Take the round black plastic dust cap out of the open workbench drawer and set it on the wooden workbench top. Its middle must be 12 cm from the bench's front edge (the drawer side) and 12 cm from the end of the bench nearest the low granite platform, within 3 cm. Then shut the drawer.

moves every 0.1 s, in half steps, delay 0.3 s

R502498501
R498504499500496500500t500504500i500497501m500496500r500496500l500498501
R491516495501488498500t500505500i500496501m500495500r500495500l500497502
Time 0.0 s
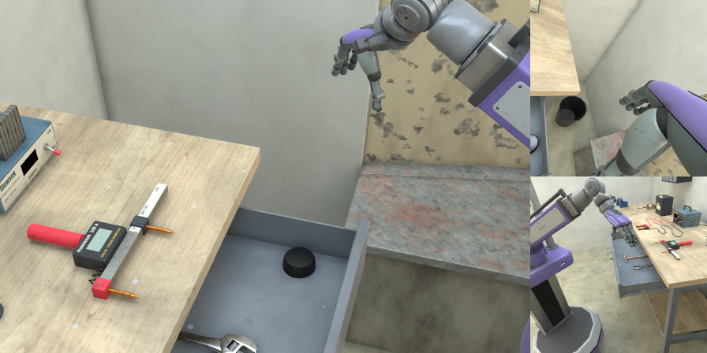C541 R534664497500600500452500588093t515490622i521603619m504605623r487605619l472601598e570625463

R480532489501478498500i500496501m500495500
R472544484501468496500t500504500m500495500r500496500
R468552483501464496500t500505500m500495500r500495500l500497501
R466556482501462496500m500496500l500497502
R466560482501460496500i500499501l500498501
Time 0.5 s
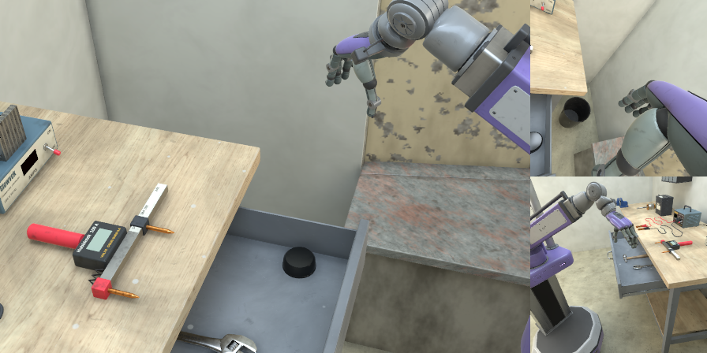C541 R532667496501600500445500584090t515495622i521600620m504600623r488601620l472599600e569627463

R469562481501460496500i500496501l501500500
R469566479501460496500l500499501
R472568478501460496500i500497501
R474572478503460497500
R478576478503462497500
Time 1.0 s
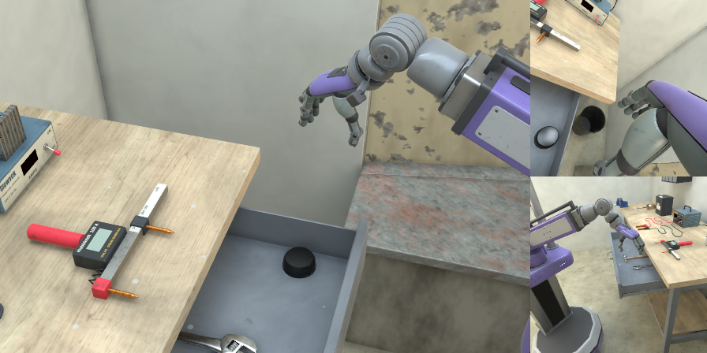C541 R522683491506600503419503559081t515500622i521596621m504595623r488596620l472596601e565638464

R479582476505462498500
R481586475504460499500
R485592476504460499500
R488598475504462499500
R489602475504464501500
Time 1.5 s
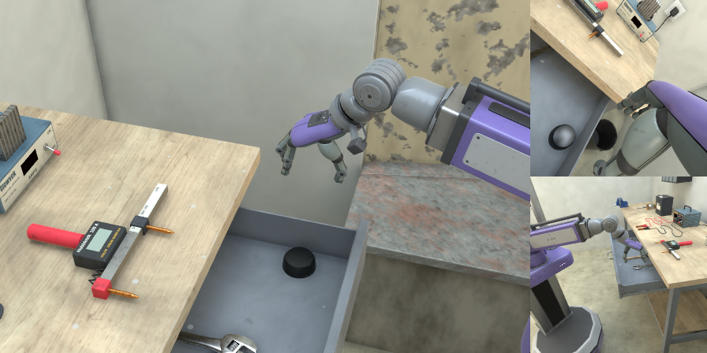C541 R515703485507599509404505528080t515500622i521595622m504595623r488596620l472595602e561653464

R493602477506466502500
R498588482505474504500
R499564489503484503500
R501536496499492502500
R503514499500496500500
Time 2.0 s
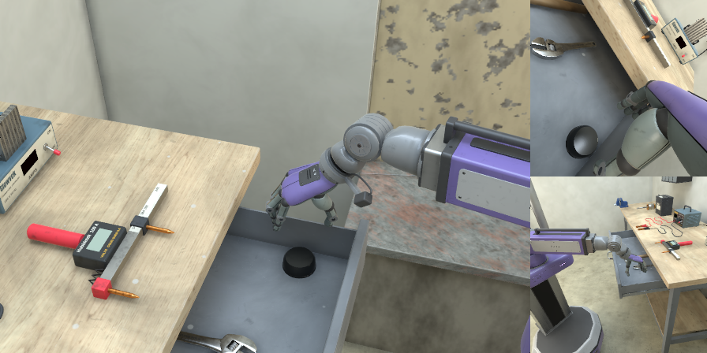C541 R512729480503599515400504496080t515500622i521595622m504595623r488596620l472595602e560674464

hold
hold
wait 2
R502496501
hold
R504496501
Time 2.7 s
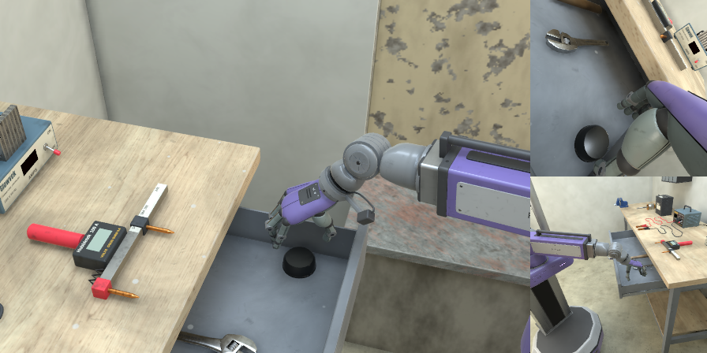C541 R512736478502599516401503490080t515500622i521595622m504595623r488596620l472595602e560681464

hold
hold
hold
R501518503499498502500
R501540504499496502500
R501562509499494502500
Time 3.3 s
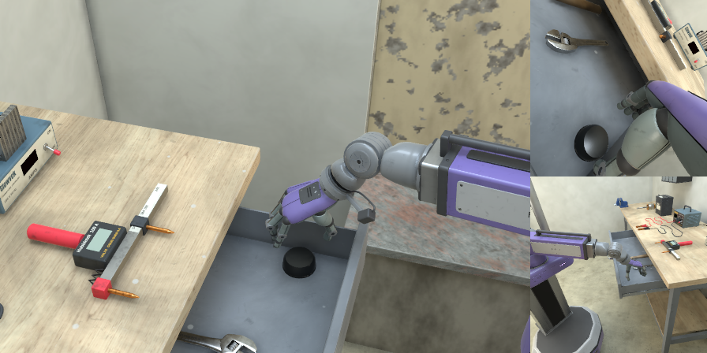C541 R512735479502599516401503490080t515500622i521595622m504595623r488596620l472595602e560681464

R500574513
R500568513500496500500
R501554509t500501500i500498500m500498500r500499500l501499501
R502530505t500505500i500495501m500495500r500495500l501496502
R503514503t500508500i500492501m500492500r500492500l501493503
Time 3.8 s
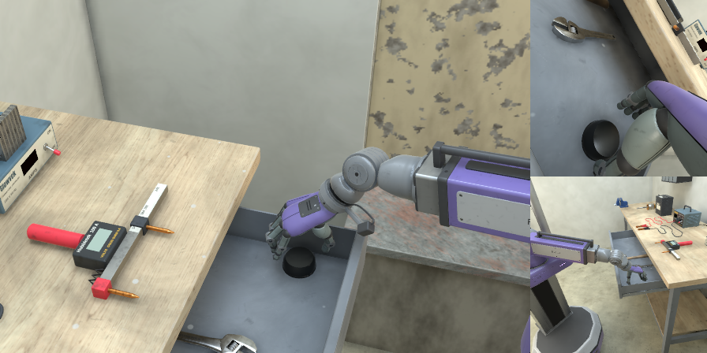C541 R512747480500599516401502487080t515500622i521595622m504595623r488596620l472595602e560690467

Rt500510500i500490501m500490500r500490500l500491503
Rt500510500m500489500r500490500l500491503
Rt500508500i500494500m500495500r500495500l500497501
Rt500496500i500499500m500500499r500496500l500498501
Rt500501500i500497500m500499500r500496500l500497501
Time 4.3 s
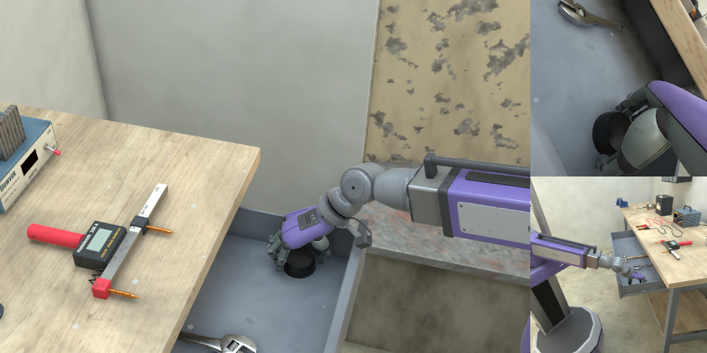C541 R512755482500599516401502486065t515507622i521586623m504587623r488588620l472588605e559697468

Rt501508499i500494500m500497499
Rt501514499i500492500m500496500
hold
Rt500515498i499487499m500491499r500497500l500497501
R501488498r500495500l500495501
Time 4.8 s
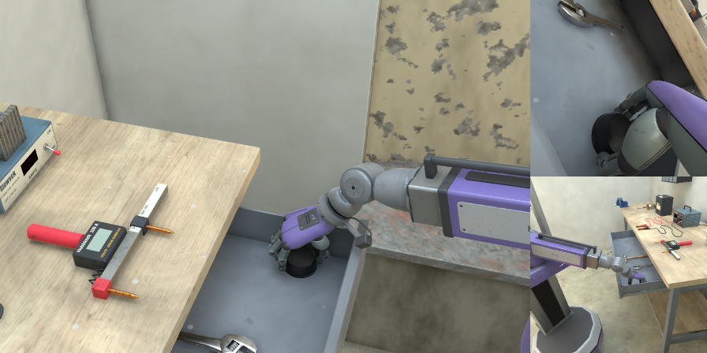C541 R512755482500599516401502486059t515509622i521583623m504583623r488579620l472581607e559697468

R502470494
R499446491
R491422489
R480406489t500516497r500497499
R472402490
R463402498501498503500
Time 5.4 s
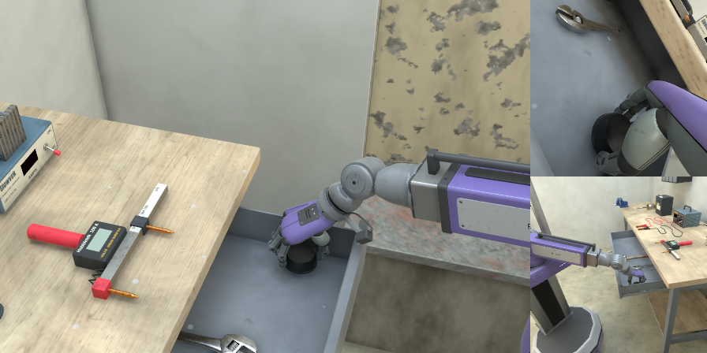C541 R512749481500599516401502486057t515510623i521582623m504582623r488575620l472575608e559692467

R453404507
R447412518499498502500t499516497i500488500r500499500
R443422525
R449438527500498500500
R461456522
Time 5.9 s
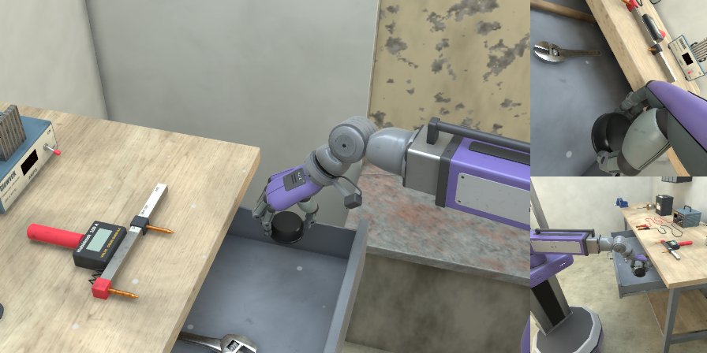C541 R503725479499599516401502486057t516510623i521582623m504582623r487574619l472575608e553673467

R478474514t498515497
hold
hold
hold
hold
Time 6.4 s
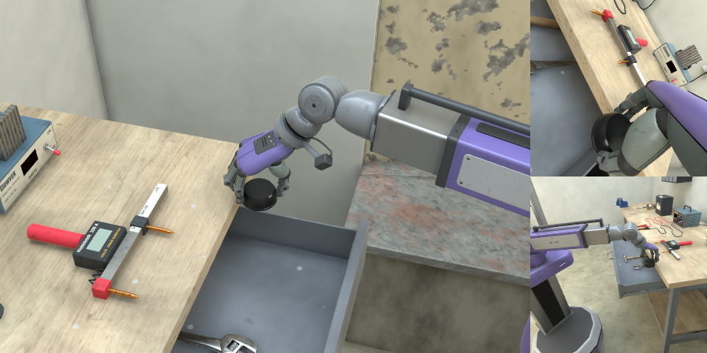C541 R492712485500599516401502484057t516511623i522582623m504582623r487575619l472575608e541662473

R486484510
R468470521
R443458536500498500500
R427452547
R414454555
